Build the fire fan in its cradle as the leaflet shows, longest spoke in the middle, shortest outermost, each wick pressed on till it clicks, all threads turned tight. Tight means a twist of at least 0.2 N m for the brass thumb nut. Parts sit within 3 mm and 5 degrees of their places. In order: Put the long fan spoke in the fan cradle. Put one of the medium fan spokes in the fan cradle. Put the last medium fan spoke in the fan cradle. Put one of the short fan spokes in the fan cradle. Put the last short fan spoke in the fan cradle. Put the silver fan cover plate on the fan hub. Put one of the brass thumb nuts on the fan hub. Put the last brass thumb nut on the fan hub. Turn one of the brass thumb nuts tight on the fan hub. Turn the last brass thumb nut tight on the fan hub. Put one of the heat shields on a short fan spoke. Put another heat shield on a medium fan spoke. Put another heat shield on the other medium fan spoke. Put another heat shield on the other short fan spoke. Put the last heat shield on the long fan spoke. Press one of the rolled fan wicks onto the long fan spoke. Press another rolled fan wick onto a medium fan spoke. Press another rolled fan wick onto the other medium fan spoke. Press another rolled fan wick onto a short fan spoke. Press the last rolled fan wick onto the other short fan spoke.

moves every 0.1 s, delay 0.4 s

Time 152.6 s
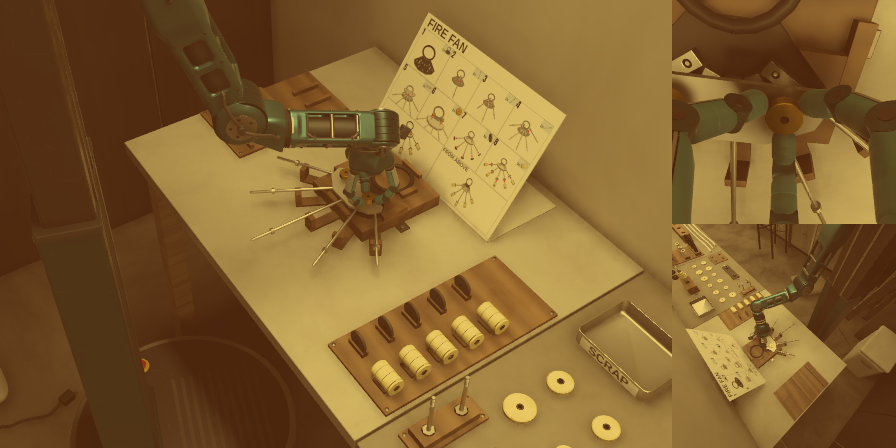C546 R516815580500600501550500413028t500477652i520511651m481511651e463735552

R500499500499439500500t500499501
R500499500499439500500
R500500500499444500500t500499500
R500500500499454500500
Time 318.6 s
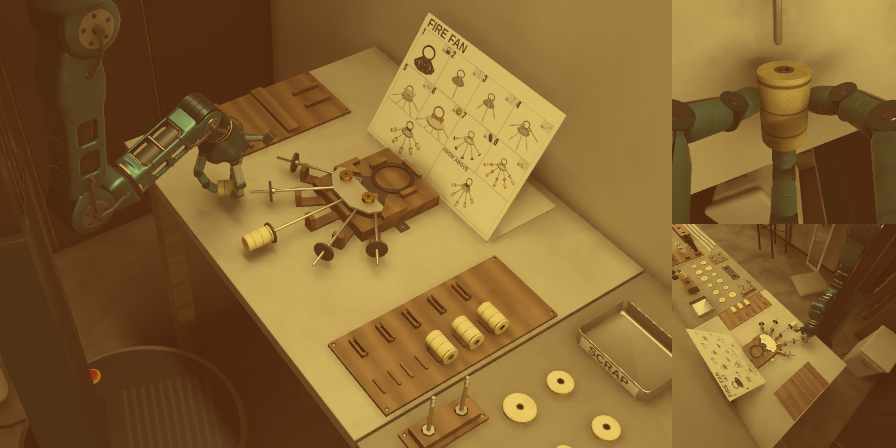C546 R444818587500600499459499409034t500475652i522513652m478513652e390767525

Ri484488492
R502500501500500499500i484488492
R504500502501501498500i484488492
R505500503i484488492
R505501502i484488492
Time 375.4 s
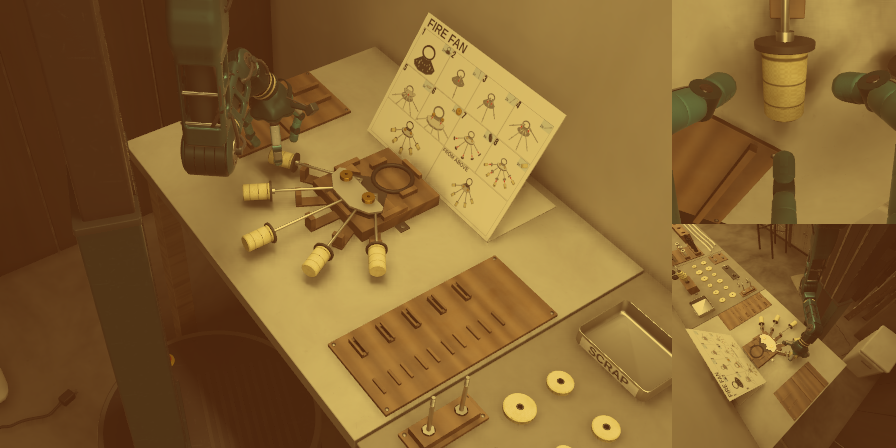C546 R467806617505600499421503438074t500455653i539523652m461523653e445751540

hold
R500500500
hold
hold
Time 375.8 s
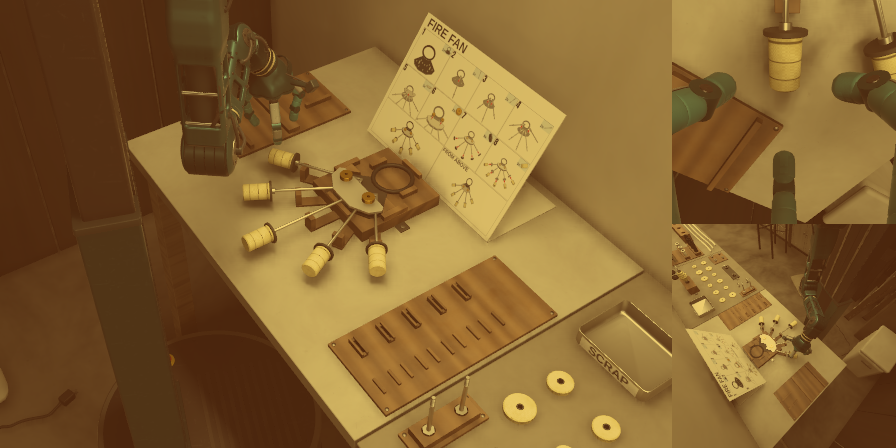C546 R467799617505600499421503438074t500455653i539523652m461523653e445751541

hold
hold
hold
hold
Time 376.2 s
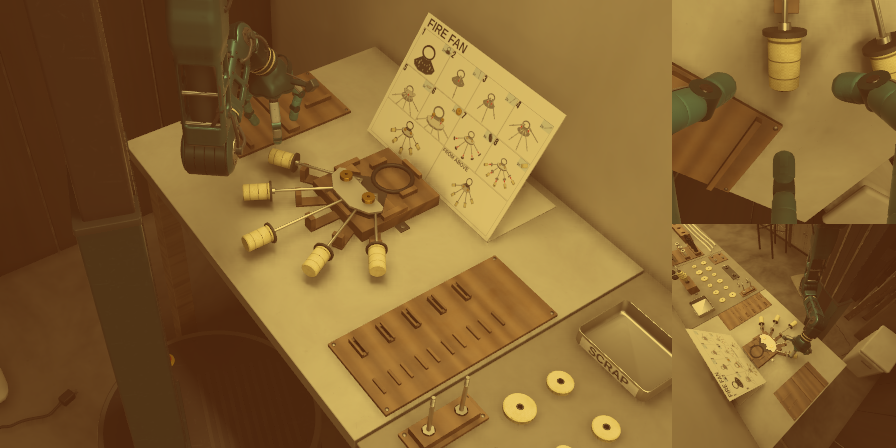C546 R467799617505600499421503438074t500455653i539523652m461523653e445751541

hold
hold
hold
hold
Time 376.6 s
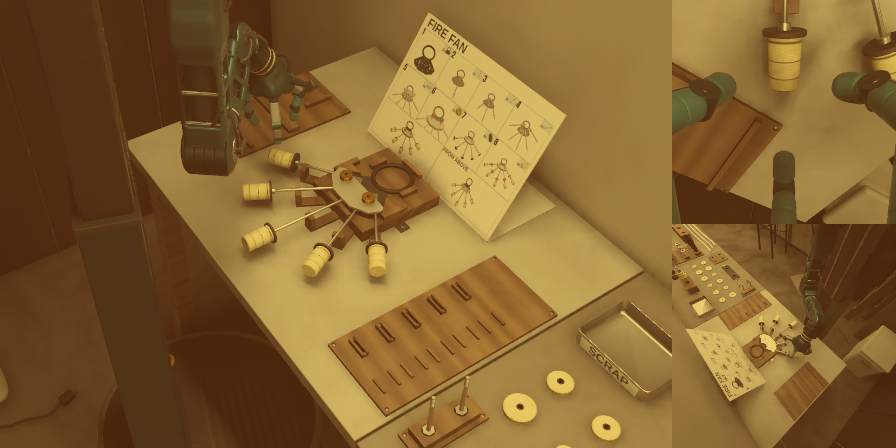C546 R467799617505600499421503438074t500455653i539523652m461523653e445751541

done
